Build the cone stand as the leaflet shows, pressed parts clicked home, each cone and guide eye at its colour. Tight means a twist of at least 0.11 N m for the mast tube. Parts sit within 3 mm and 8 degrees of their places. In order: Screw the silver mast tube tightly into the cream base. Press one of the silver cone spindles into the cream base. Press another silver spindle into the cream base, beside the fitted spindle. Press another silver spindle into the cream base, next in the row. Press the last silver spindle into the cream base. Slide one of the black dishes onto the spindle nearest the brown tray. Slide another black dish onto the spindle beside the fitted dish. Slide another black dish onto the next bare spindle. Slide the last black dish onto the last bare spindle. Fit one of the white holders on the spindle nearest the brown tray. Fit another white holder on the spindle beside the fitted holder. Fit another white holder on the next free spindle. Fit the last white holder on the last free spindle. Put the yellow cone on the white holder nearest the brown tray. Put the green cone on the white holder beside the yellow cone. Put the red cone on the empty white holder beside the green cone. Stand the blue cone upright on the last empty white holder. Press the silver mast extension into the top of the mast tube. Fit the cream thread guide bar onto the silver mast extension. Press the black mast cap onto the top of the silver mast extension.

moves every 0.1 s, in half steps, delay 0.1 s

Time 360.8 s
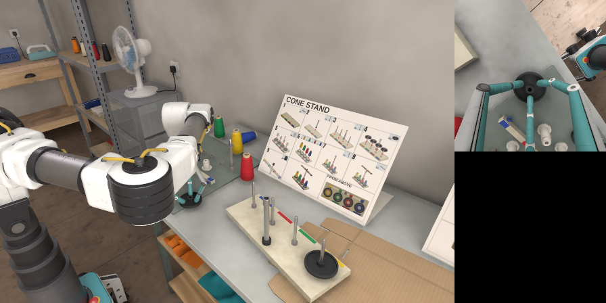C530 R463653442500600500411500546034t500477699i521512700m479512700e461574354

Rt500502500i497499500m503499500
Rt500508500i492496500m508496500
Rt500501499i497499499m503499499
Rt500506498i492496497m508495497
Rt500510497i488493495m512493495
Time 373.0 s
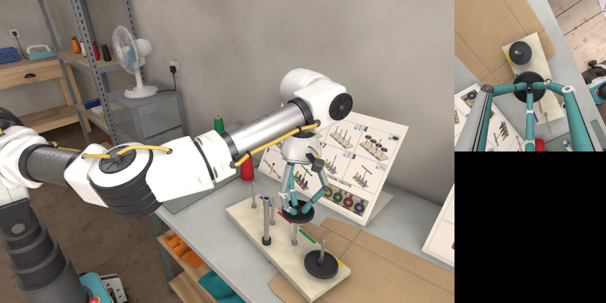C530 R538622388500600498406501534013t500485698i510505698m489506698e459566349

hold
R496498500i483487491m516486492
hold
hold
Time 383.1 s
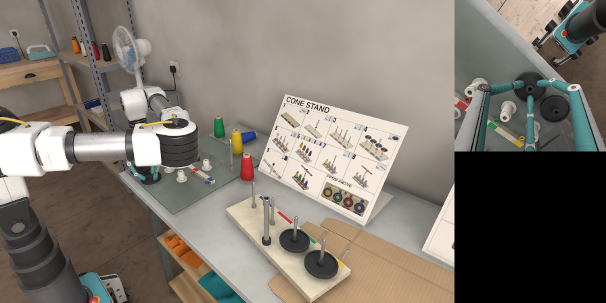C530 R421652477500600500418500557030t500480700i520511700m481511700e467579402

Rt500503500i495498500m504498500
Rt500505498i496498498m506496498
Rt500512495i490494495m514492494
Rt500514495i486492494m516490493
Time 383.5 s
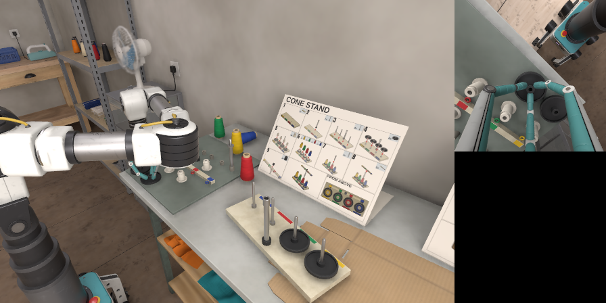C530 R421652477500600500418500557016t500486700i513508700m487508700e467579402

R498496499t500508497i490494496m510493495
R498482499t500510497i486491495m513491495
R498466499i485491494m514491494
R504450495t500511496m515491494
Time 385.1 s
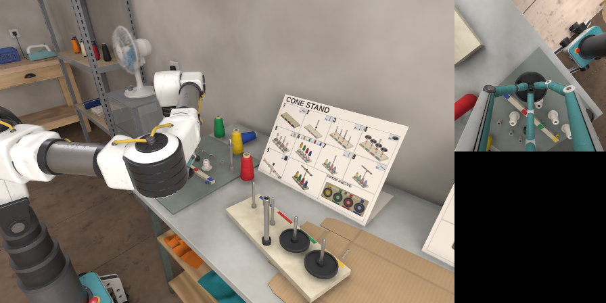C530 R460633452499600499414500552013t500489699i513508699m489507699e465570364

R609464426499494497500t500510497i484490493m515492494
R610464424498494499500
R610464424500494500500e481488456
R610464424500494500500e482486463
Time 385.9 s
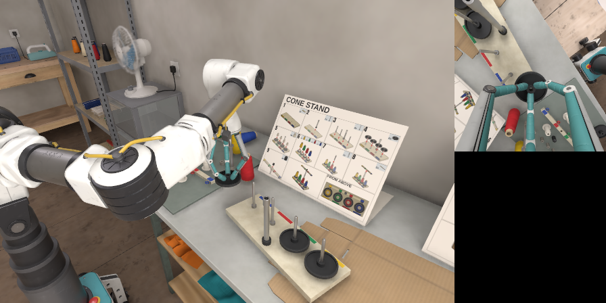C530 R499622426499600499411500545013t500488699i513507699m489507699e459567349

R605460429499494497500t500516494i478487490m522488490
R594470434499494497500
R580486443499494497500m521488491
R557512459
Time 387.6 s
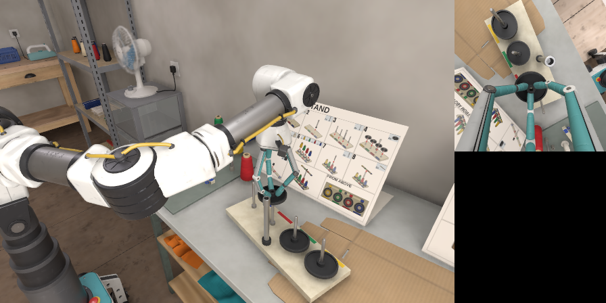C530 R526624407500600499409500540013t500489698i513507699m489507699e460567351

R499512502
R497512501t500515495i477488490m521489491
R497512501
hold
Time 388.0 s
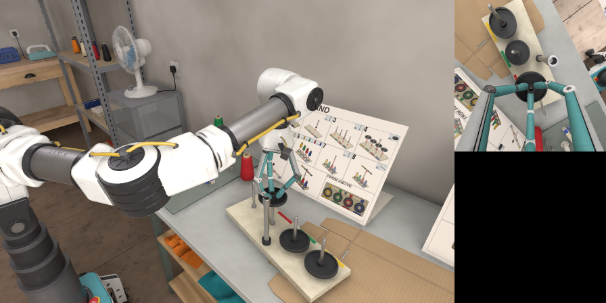C530 R526626408498600499409498540013t500489699i513507699m489507699e460568352

hold
hold
R496498500
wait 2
R497508501
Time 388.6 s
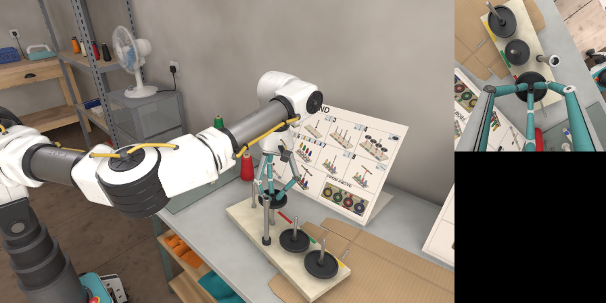C530 R526627408498600499409498540013t500489699i513507699m489507699e460568351

R497524501
R496542498
R496554498
R496560498
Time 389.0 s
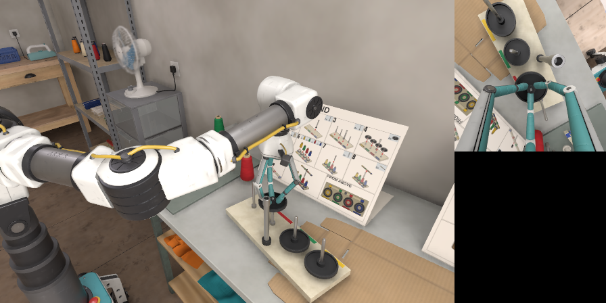C530 R526631408498600499409498540013t500489699i513507699m489507699e460569351

R496560500
R496554500
R498544499t501514495i477487489m522489491
R496534498
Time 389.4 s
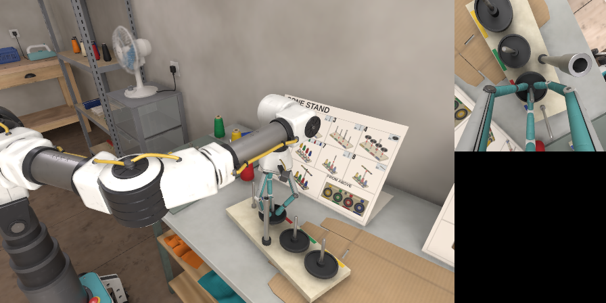C530 R526642408498600499409498540013t500489699i512507699m489507699e460572350

R496524500
R496512500e503500504
hold
hold
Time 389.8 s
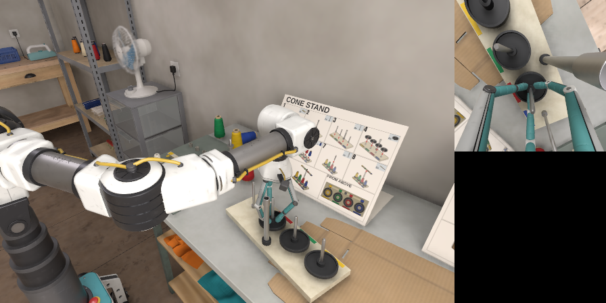C530 R526647408498600499409498540013t500489699i513507699m489507699e459574350

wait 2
Rt501511497i482491493m516492494
Rt500504499i494497498m506497498
Rt500499500i501500500m499500500
Rt500499500i501501500m499501500
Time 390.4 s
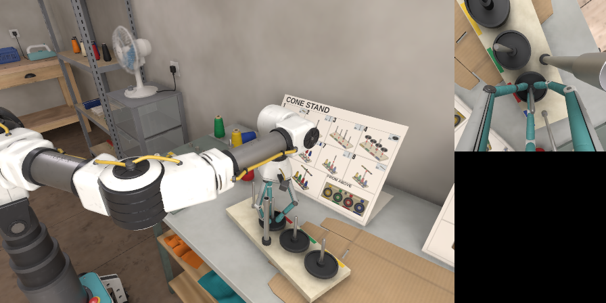C530 R526647408498600499409499540015t500488699i514508699m488508699e459573350

Rt500498500i501501500m499501500
Rt500498500i501501500m498501500
Rt500493500i505503500m494503500
Rt500487500i508505500m489505500
Rt500486501i508505501m489506501
Rt500489501i506504501m491505501
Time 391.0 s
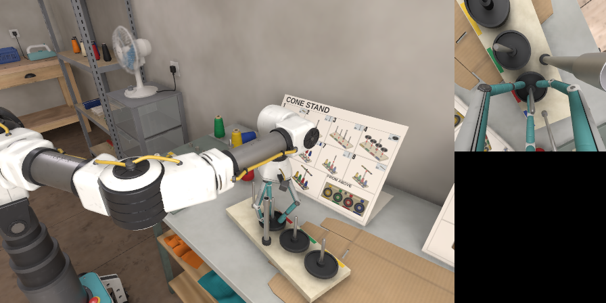C530 R526647408498600499409498540036t500475699i521512699m479512699e459573350

R498496499t500493501i505503501m494503501
R498484499t500499500i498499500m501499500
R497462501t500509498i487492497m512493497
R497430501t500517496i478487493m521488494
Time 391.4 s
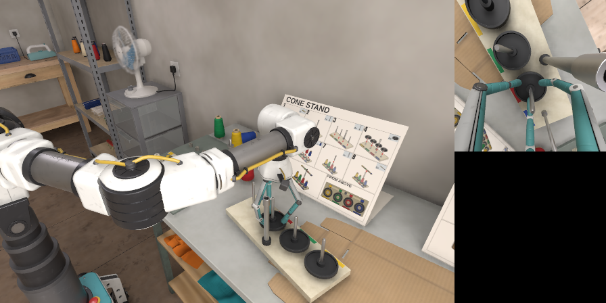C530 R527646407498600499409498540042t500471699i523513699m476513699e459573350

R496402500t500518495i479488492m521488493
R496380500t500494502i511506503m491505503
R493368505t500487504i516510505m484510505
R476372517t500488504i517511505m484510505
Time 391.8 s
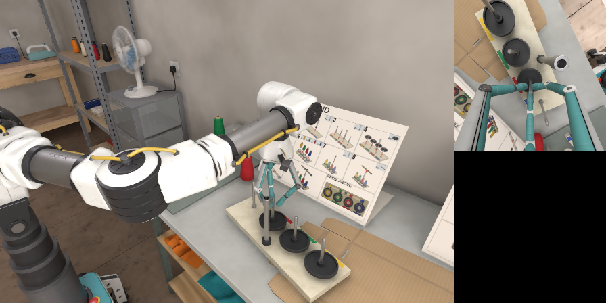C530 R526627408498600499409498540030t500478698i518510699m482510698e460568351

R453390533i505503501m495503501
R427428551i499499500m501500500
R406466566
R393500575m501499500e498502495
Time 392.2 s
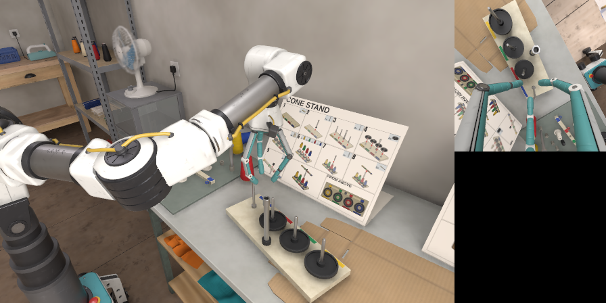C530 R518613414498600499409499540039t500475699i523513700m477513700e460565352

R387516579500498500500
R387522579
R386522581
R386524581
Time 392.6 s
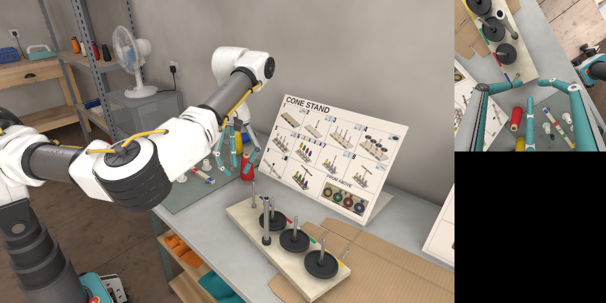C530 R500616427499600498408500540038t500475699i522513700m478513700e460565351

R386524581
R387524579
R387524579e515504538
R387524579
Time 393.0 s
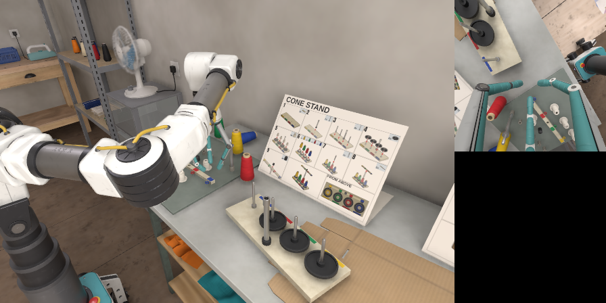C530 R481620441499600499408500540038t500475699i522513700m478513700e462567356

R388524581502498501500
R386524581
R387524579
R387524579
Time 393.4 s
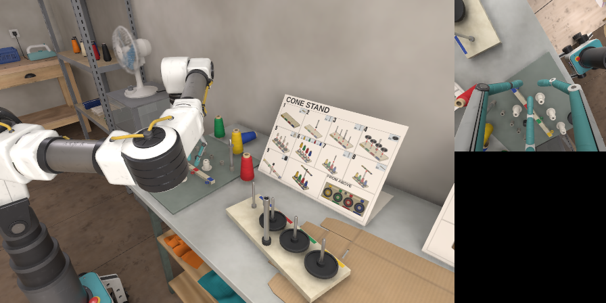C530 R462625454499600499408500539038t500475699i522513700m478513700e465567367

R387524579e515508585
R389524580e511504592
R388524581
R388524581
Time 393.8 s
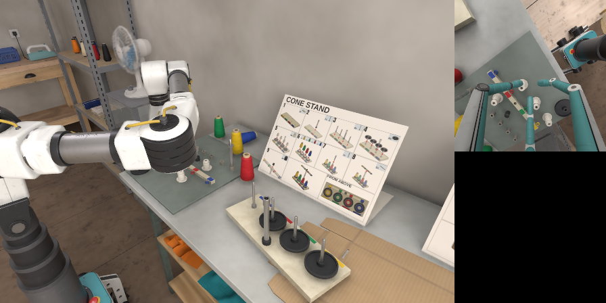C530 R441630470499600499408500539038t500475699i522513700m478513700e468568387

R386524581
R387524579501500498500
R388524577
R397524572
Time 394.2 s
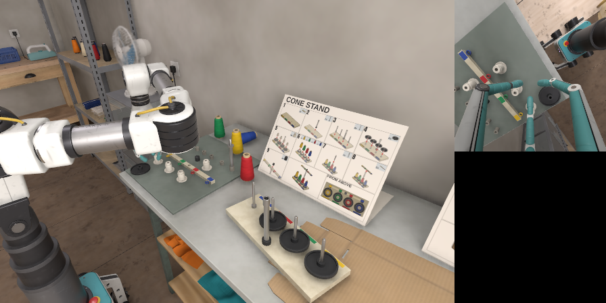C530 R424634482500600499408500539038t500475699i522513700m478513700e468570404

R410524563502498501500
R434532546
R458540528
R479540512
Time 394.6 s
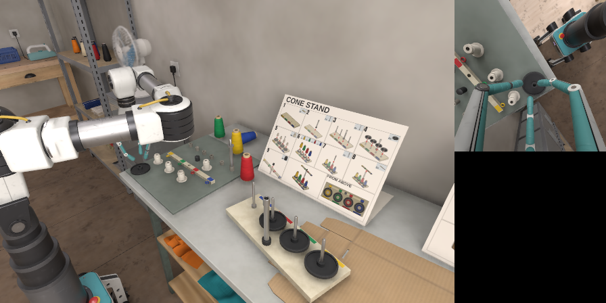C530 R410639492500600499408500538038t500475699i522513700m478513700e463572422

R489532504e500514500
R495522502
R496514500
R497508501
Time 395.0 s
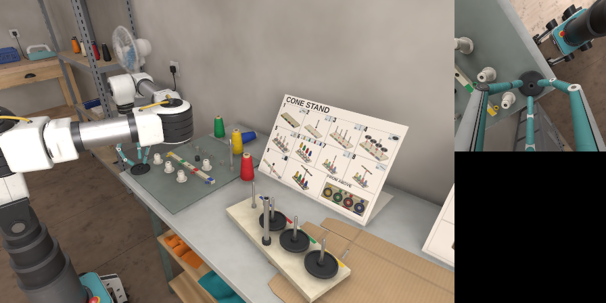C530 R408645493500600499408500538038t500475699i522513700m478513700e463575424

hold
hold
hold
R495510502501502498500
R491524505
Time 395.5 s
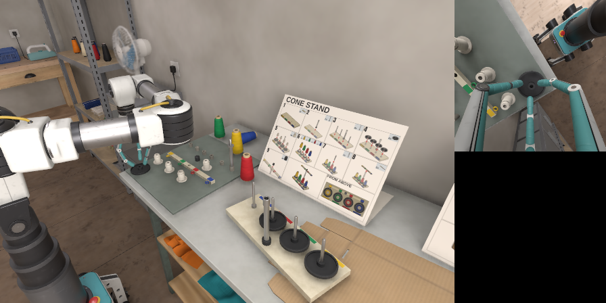C530 R408646493500600500408500538038t500475699i522513700m478513700e463575424

R489534504
R492536503
R495524502
hold
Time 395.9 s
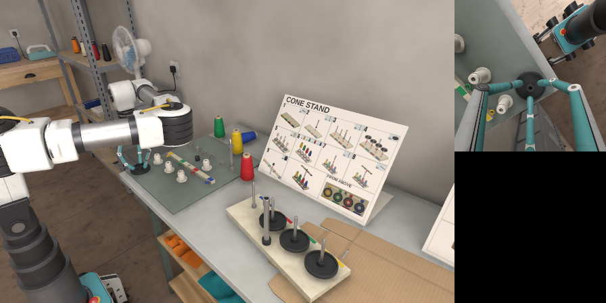C530 R407652494500600500408500539038t500475699i522513700m478513700e462579425

R497502501
hold
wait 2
Rt500503500i497498500m503499500
Rt500508500i492496500m508496500
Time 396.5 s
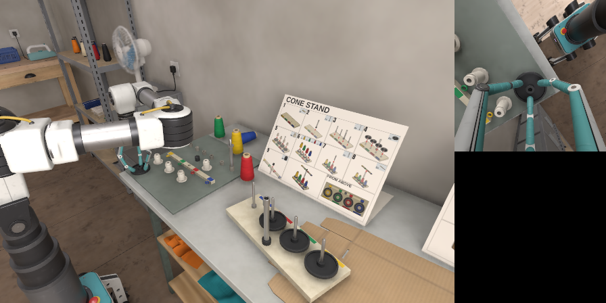C530 R407653494500600500408500539038t500475699i522513700m478513700e462579425

Rt500512500i489494500m511494500
Rt500504499i494497498m506496498
Rt500501500i498499500m501499500
Rt500501500i498499500m502499500
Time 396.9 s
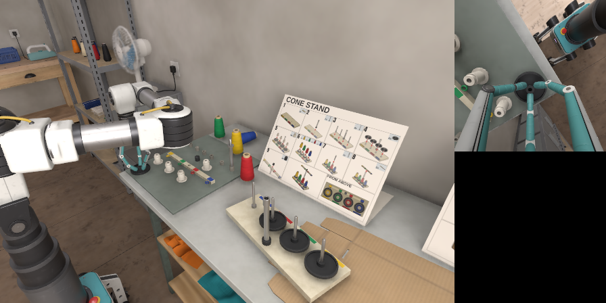C530 R407653494500600500408500539017t500485699i513508700m487508699e462579425

Rt500509498i489494497m510494497
Rt500516495i481489492m519489493
R497496501t500518493i478487490m522487490
R497482501
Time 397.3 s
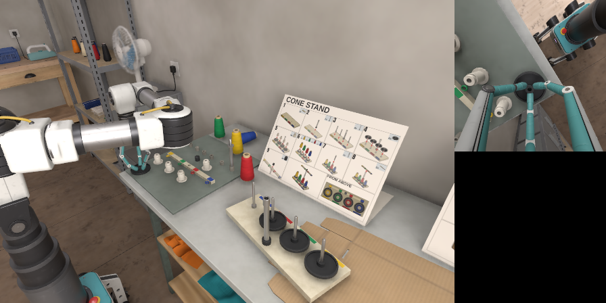C530 R407653494500600500408500539013t500486699i510507699m489507699e462579425

R501468498
R511454492i480486490
R527448482500498500500
R550450466
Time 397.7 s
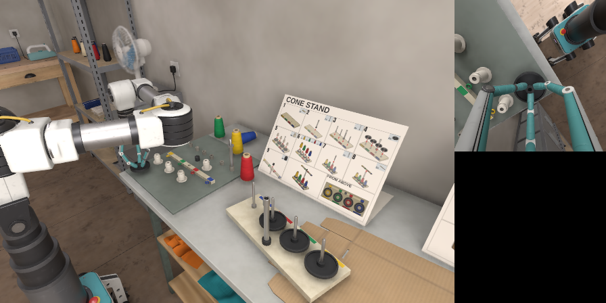C530 R408649494500600500408500539013t500487698i510507699m489507699e462577424

R572458452500496500500
R590464441498496499500
R600464435498496499500
R606466431498496499500
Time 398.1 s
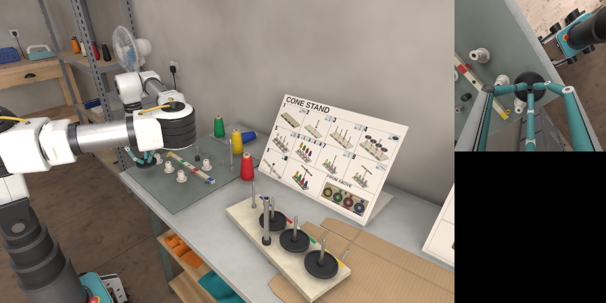C530 R419641487500600500407500537013t500487698i510507699m489507699e466573412

R607468429498494499500m520486490e511482379
R607468429
R607468429498496499500
R607468429498496499500
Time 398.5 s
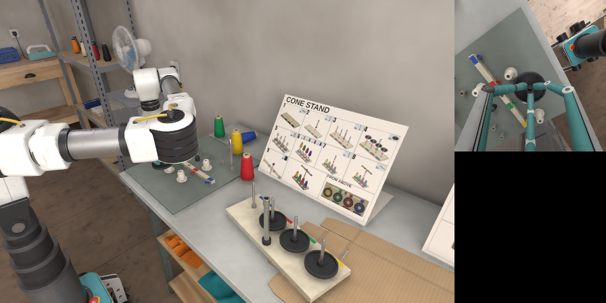C530 R438636475500600500406500535013t500486698i510507699m489507699e468570392

R609470430500494500500
R609468430
R609470430499496497500i481485491m519486491
R607470429499496497500
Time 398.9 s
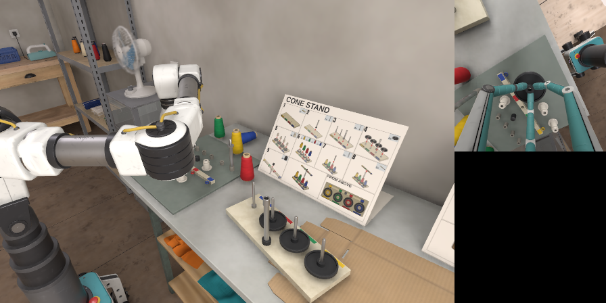C530 R457631463499600500405500532013t500486698i510507699m489507699e467569375

R606468431499494497500
R607468429e483488439
R609468430498496499500
R609468430498496499500
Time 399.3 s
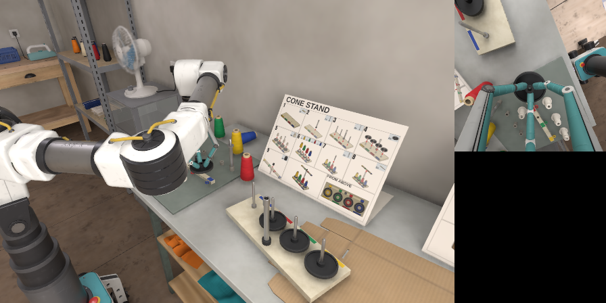C530 R476626451500600500404500529013t500486698i510506699m489507699e465568364

R609468430499494497500
R607468429
R604470430499496497500
R597472436498496499500
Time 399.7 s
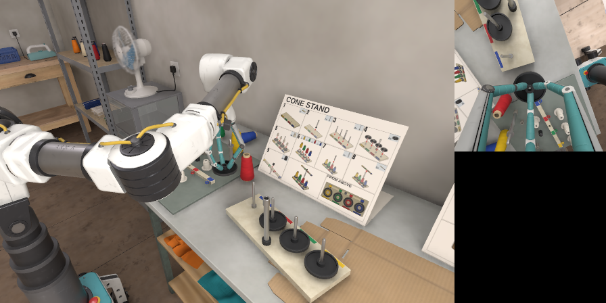C530 R496621439500600499404500526013t500486698i510506699m489507699e463566358

R584480445m519485491
R562498459499496497500
R540516473
R520526485
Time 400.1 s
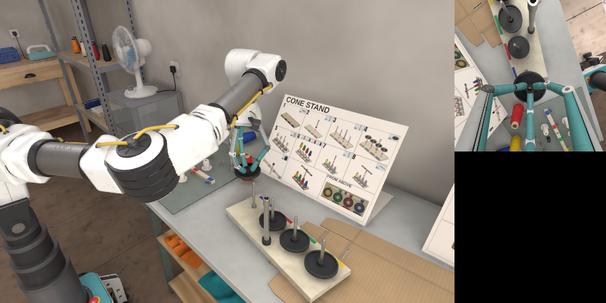C530 R511618429500600499403500524013t500486698i510506699m489506699e462565357

R507526495
R500518500
R496512500
R496506500
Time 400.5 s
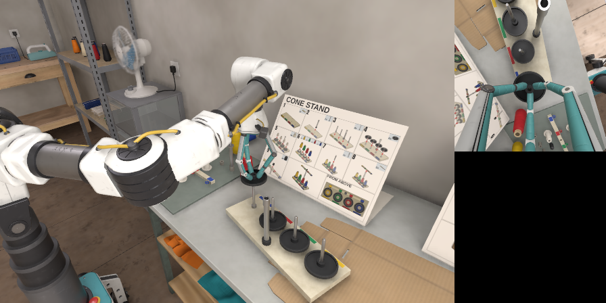C530 R514623427501600499403501524013t500486698i510506699m489506699e462567356

hold
hold
hold
R496500500
R495504502
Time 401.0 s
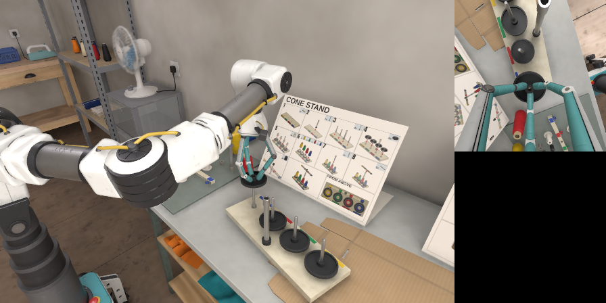C530 R514624427501600499403501524013t500486698i510506699m489506699e462567356

R495510502
R496510500
R496510500
R496510500
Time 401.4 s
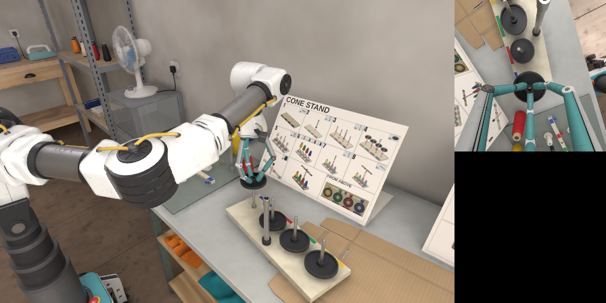C530 R514625427501600499403501524013t500486698i510506699m489506699e462568356

R497506501
hold
Rm518484491
hold
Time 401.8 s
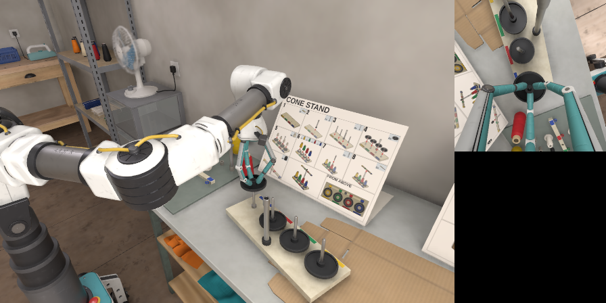C530 R514627427501600499403501524013t500486698i510506699m489506699e462568356

hold
R496510500
R496524500
R496542498e498508495
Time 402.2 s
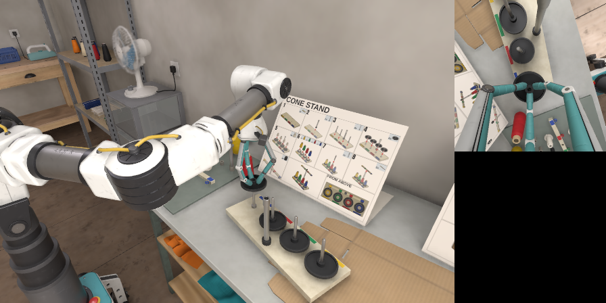C530 R514628427501600499403501524013t500485699i510506699m489505699e462568356

R498552499i483485491m519486490
R498560499
R498562499
R498556499
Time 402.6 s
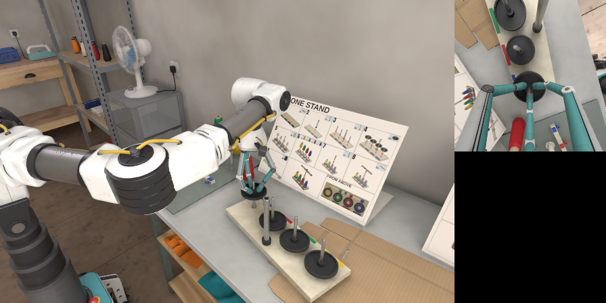C530 R514638427501600499403501524013t500485699i510505699m489505698e462571355

R498546499
R496534498
R497524501
R497512501
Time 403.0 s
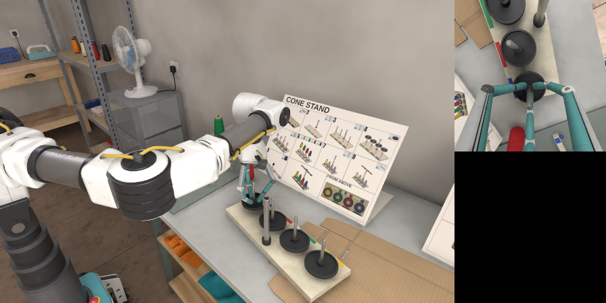C530 R514645427501600499403501524013t500485699i510505699m489506698e461573355

R497504501
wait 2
Rt500509497i491493496m509493496
Rt500501500i500500501m500500501
Rt500499500i501500500m499500500
Rt500499500i501501500m499501500
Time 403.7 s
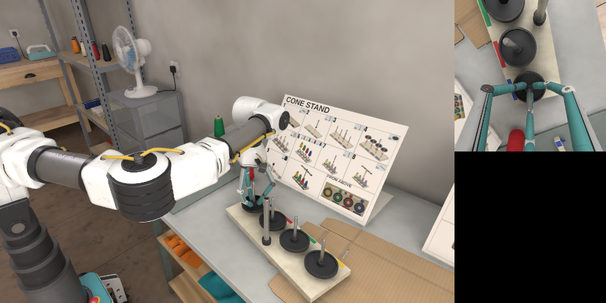C530 R514647427501600499403501524015t500484699i511506699m488506699e461573355

Rt500498499i502501499m499501499
Rt500498500i503501500m498501500
Rt500491500i511506500m491505500
Rt500492501i512507501m489506501
Rt500492501i512508501m489507501
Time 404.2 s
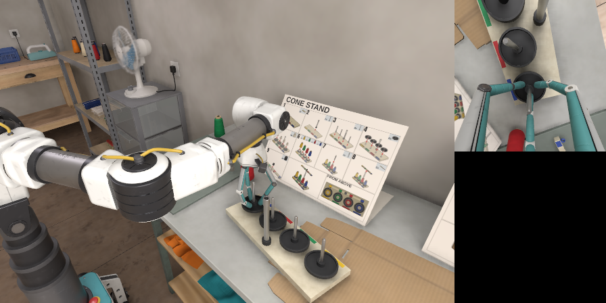C530 R514647427501600499403501524028t500477699i518509698m483509698e461573355

Rt500495501i507505501m492505501
R497490501t500498501i503502501m496502501
R496474498t500506499i494497499m507496499
R497444501t500514497i484491496m517490496
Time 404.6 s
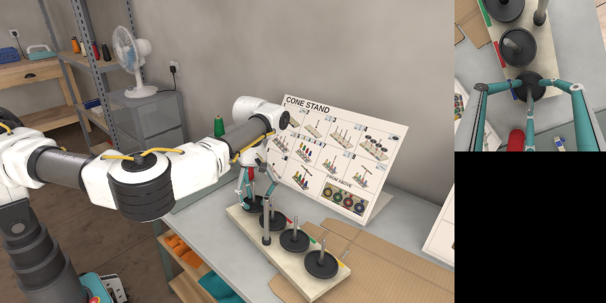C530 R514647427501600499403501524043t500472700i525514699m475514699e461573355

R497412501t500519494i477487492m524486492
R496390500t500495501i505503502m495503502
R495380502m486508505
R488390512500502500500i515509505m484509505
